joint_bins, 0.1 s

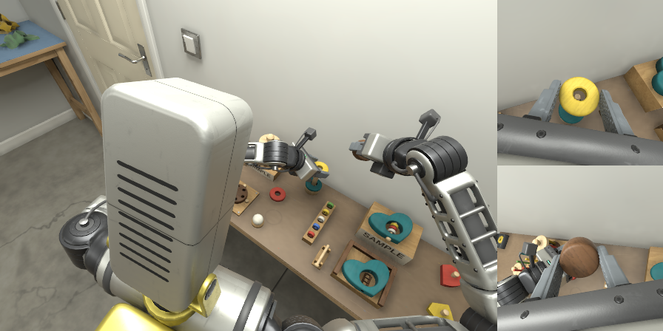R joints 110 66 -69 110 -84 79 -135, 471 -236 306, 65 34 -68, 19 -94 -29, 48. L joints 79 6 -72 88 -134 62 39, 538 -151 130, 58 -55 -60, -69 -72 0, 54. Torso joints 361. Base. Camera -24 -142 736, 60 24 -77, 41 -91 3

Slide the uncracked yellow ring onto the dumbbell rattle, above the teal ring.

128 128 128 128 128 128 128 71 125 129 127 128 126 126 129 113 128 128 128 128
